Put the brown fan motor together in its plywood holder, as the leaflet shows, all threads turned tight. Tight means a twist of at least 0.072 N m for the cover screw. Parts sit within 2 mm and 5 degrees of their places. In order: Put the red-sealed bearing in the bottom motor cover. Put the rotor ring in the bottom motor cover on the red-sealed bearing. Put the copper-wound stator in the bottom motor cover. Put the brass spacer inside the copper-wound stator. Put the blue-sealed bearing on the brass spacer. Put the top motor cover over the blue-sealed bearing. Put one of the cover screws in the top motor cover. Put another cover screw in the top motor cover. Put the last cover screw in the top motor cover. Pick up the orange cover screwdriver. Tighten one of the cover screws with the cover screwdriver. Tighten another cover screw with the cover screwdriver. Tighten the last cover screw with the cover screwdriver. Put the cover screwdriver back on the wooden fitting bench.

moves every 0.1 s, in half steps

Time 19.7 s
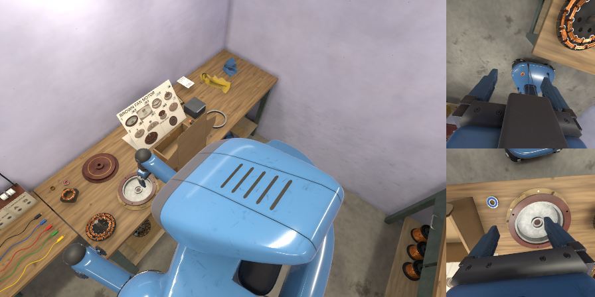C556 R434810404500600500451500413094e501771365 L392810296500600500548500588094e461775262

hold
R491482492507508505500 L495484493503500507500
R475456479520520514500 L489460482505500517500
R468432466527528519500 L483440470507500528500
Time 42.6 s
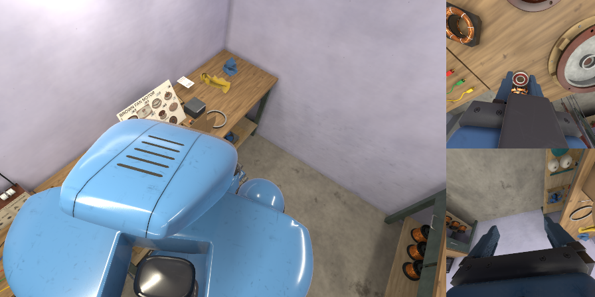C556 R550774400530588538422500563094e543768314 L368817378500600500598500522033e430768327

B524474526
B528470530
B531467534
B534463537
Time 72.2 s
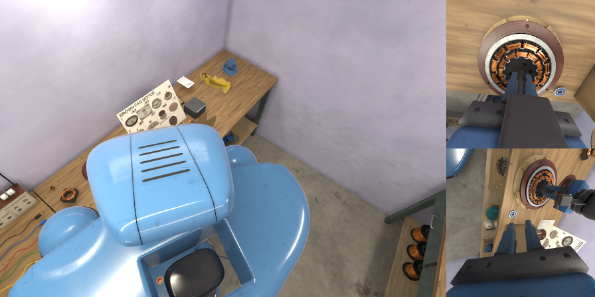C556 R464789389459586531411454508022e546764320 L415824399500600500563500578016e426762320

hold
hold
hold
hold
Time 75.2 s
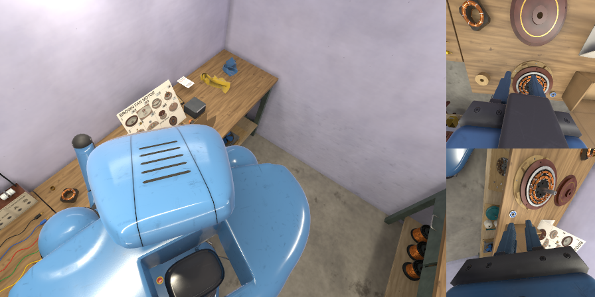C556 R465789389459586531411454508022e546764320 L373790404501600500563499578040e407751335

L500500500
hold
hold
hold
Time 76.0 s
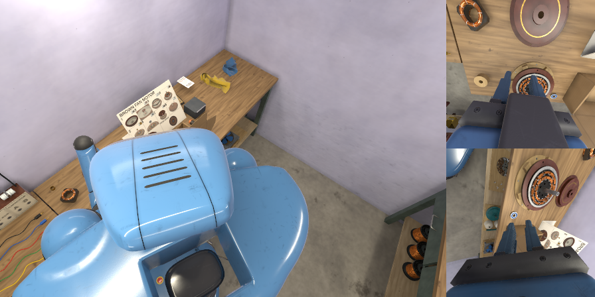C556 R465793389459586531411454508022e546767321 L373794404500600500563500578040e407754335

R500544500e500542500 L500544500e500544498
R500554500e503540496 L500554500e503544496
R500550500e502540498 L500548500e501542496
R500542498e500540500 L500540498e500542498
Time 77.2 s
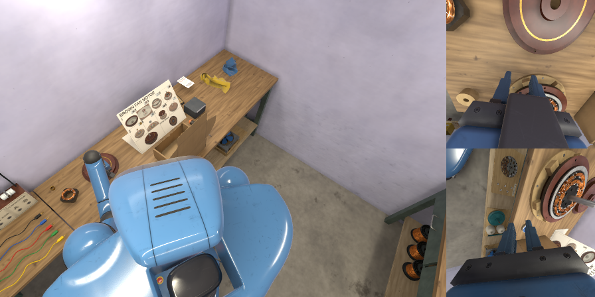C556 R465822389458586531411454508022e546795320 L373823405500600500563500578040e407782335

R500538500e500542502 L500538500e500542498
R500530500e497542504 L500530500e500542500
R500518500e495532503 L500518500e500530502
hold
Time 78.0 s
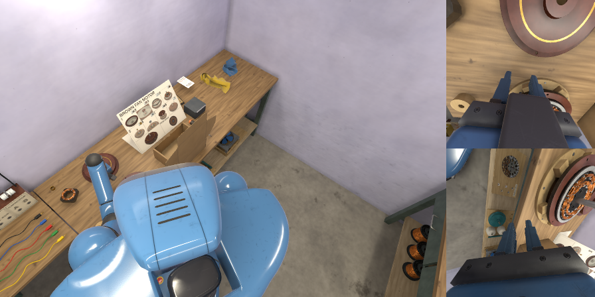C556 R465828389458586531411454508022e546803321 L373828404500600500563500578040e407791335

L490498498502500502503
L460490497505500505500
L430482495508500510500
L410478493510500512500
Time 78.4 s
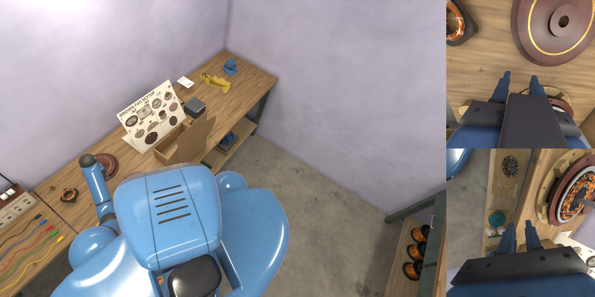C556 R465828389458586531411454508022e546803321 L363826404495600505563499578043e405790335

L400480492510500514500
L396484491510500514500
L396486491510500514500
L396492491512500514500
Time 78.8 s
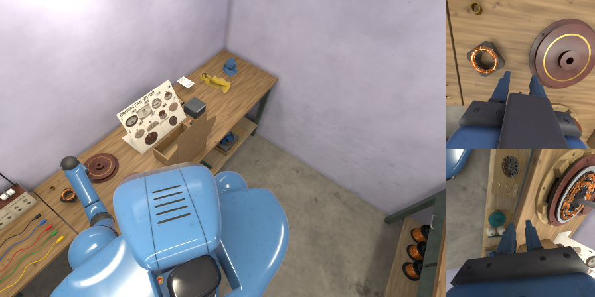C556 R465828389458586531411454508022e546803320 L340822402485598512563500578043e396787334

L396500493512500514500
L396506493512500514500
L398514491512498514500
L400518492512498514500
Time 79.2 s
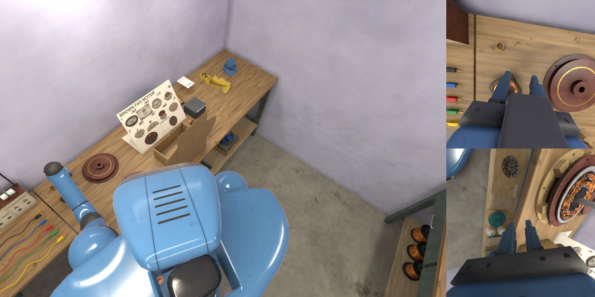C556 R465828389458586531411454508022e546803320 L317825400475595520563500578043e388783332

L404522492510500514500
L414522494510500512500
L428520495508500510500
L446516496506500509500
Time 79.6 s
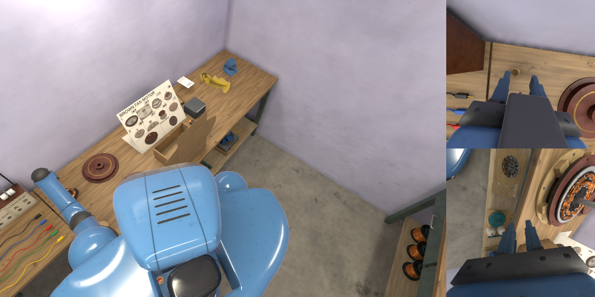C556 R465828389458586531411454508022e546803320 L299829398468591526563500578043e379778332

L464512497505500507500
L484506501
L496500501
hold
hold
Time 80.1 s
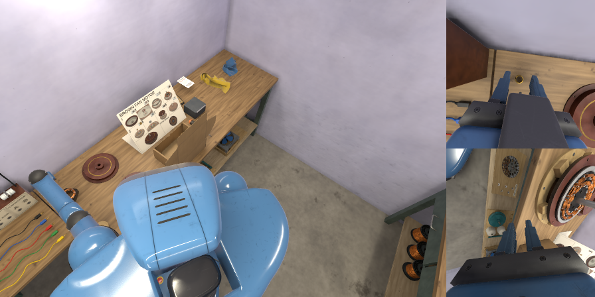C556 R465828389458586531411454508022e546803320 L295830398466590527563500578043e377776332

hold
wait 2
L502524500
L502546502
L502552502500502500500
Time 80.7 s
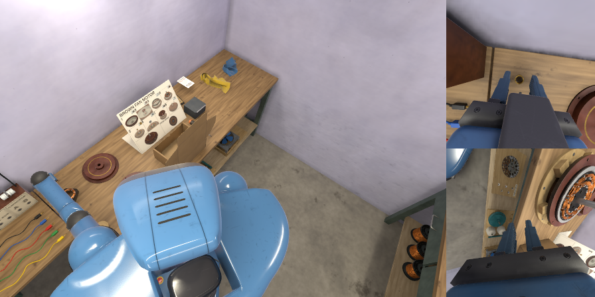C556 R465828389458586531411454508022e546803320 L295836398466590527563500578043e377775332

L500542500
L500524500
L500506500
hold
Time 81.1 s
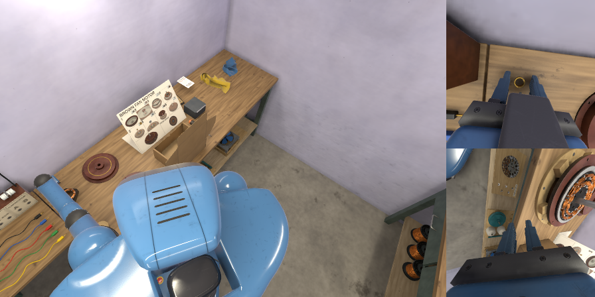C556 R465828389459586531411454508022e546803320 L295842399466590528563500577043e376774333

hold
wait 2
L500500500500500500460
L500500500500500500460
L500498500500500500460
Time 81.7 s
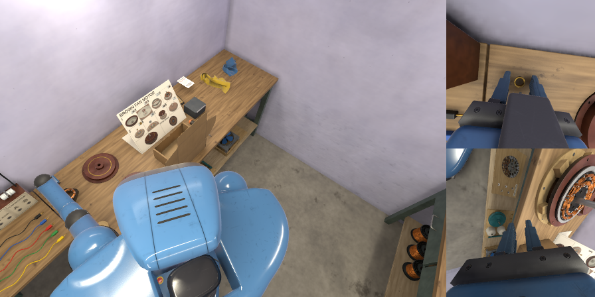C556 R465828389458586531411454508022e546803320 L295842399466590527563500577043e376774333

hold
L500500498500500500465
hold
hold
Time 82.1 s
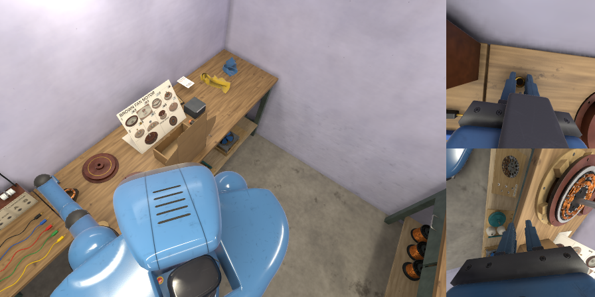C556 R465828389458586531411454508022e546803320 L295841398466590528563500577021e376774332

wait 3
R500496500 L500498500
R500488500e498488502 L500488500e500488500
R500474500e498474500 L500474500e500474500
R500462500e500464502 L500462500e500462500
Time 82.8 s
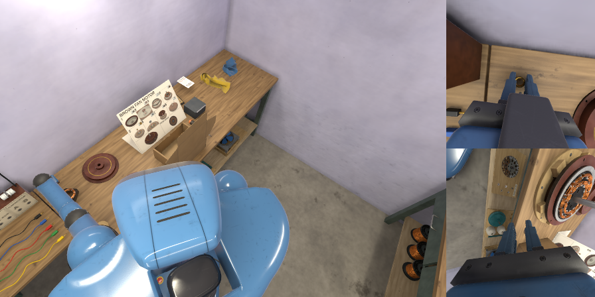C556 R465825389459586531411454508022e546801321 L295839398466590527563500577021e376772332

R500454500e498460502 L502452500e502462498
R500448500e495460503 L502446500e502462498
R500454500e498460502 L500452500e500460500
R500460500e500460500 L500460500e500460500
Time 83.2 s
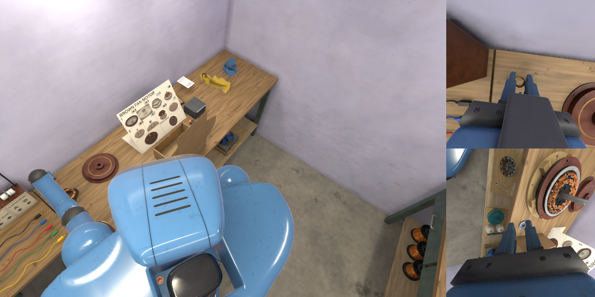C556 R465814389458585531411454508022e545792321 L296828398466590527563500577021e376763332

R500462500e500460500 L500460500e500460500
R500460498e500460500 L500458500e500460500
R502462498e500460500 L500460500e500460500
R502462500e500460500 L500462500e500460500
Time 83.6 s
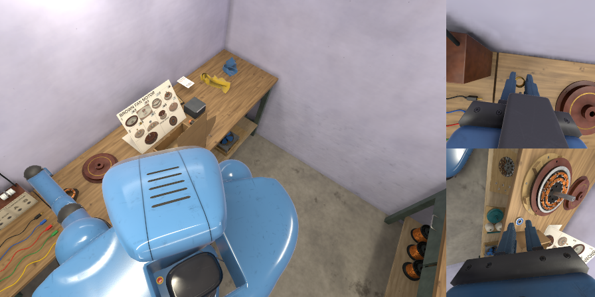C556 R465806389459586531411454508022e545783321 L295819399466590527563500577021e376754332

R500460500e498460502 L500462500e500460500
R500460500e500460502 L500460500e500460500
R500462500e500460500 L500460500e500460500
R500460500e500460500 L500460500e500460500
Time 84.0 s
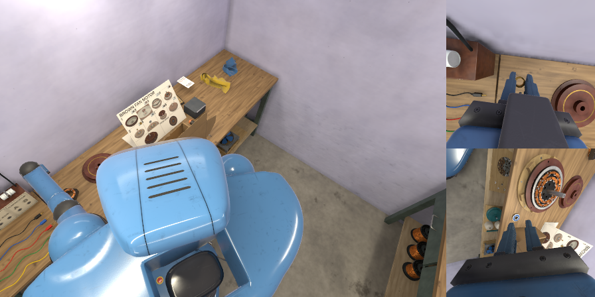C556 R465797389459586531411454508022e545774321 L295811399466590527563500577021e376745332

R500460500e500460500 L500460500e500460500
R500464500e500460500 L500462500e500460500
R500472498e502460498 L500470500e498460500
R500482498e503470496 L500482498e498470500
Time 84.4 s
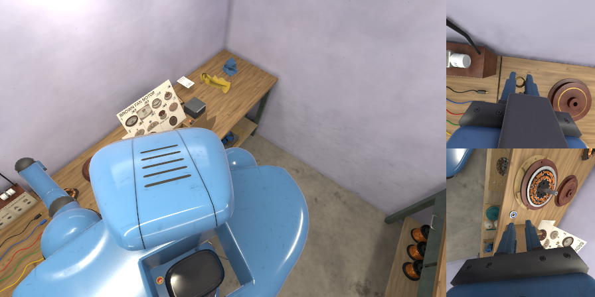C556 R465789389459586531411454508022e545766321 L295803399466590527563500577021e376736332

R500492500 Le500488500
L500500500
hold
hold
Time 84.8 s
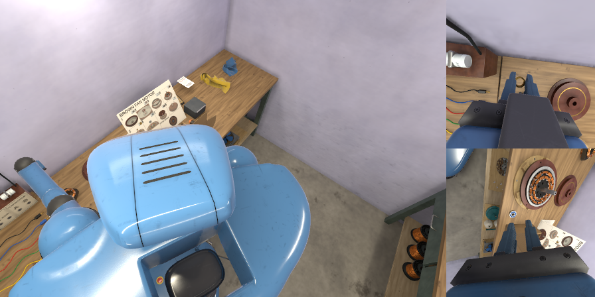C556 R465789389459586531411454508022e546764321 L295803399466590527563500577021e376735333

hold
L539498499
L575496500
L598496500
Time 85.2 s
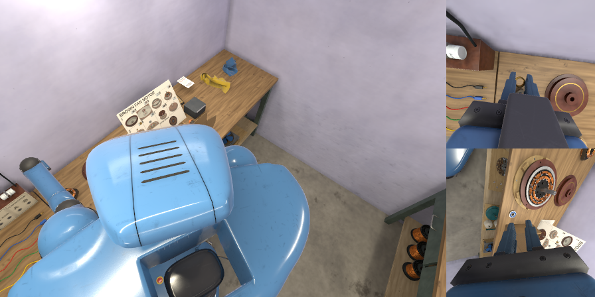C556 R464789389459586531411454508022e546764321 L303802399466590528563500577021e383743330

L606494501
L609496502
L608498502
L608498502
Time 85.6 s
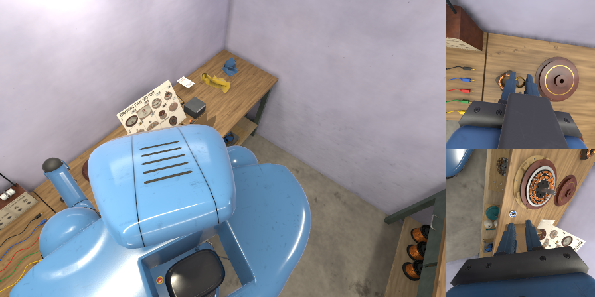C556 R465789389458586531411454508022e546764321 L326801399466590528563500577021e399755323

L608498502
L610498500
L610496500
L609496502
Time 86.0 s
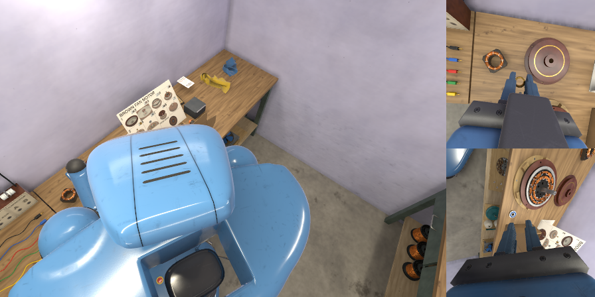C556 R465789389459586531411454508022e546764321 L350801399466590528563500577021e412762317

L608498502
L608498502
L608496502
L608496502
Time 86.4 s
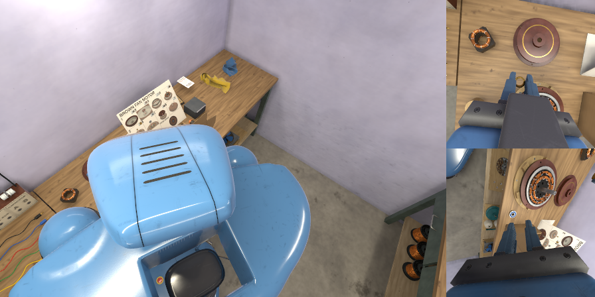C556 R465789389459586531411454508022e546764321 L374800400466590527563500578021e422765311

L608498502
L608498500
L606496501
L597496502
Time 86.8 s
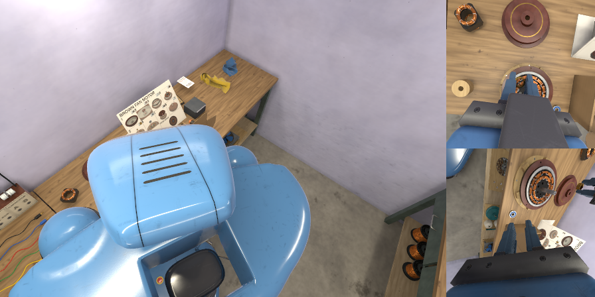C556 R465789389459586531411454508022e546764321 L397799400466590528563500577021e428766307

L585498502
L567498502
L547498501
L524498500
